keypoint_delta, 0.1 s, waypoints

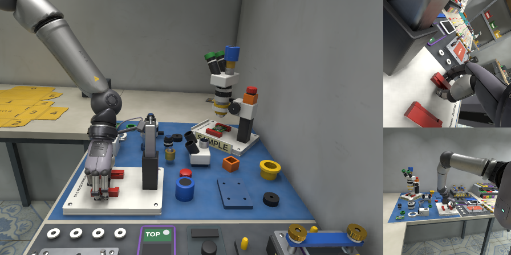R -172 382 461, -2 100 -1, 4 0 -100, 24, tips 12 22 104, 20 58 105, 5 58 105, -9 36 47. Base. Camera 413, 3 42 91, 100 -7 0

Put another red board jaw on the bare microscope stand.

R500487501500501512501501488t501492501i500507501m500505500r500498505 B500500500
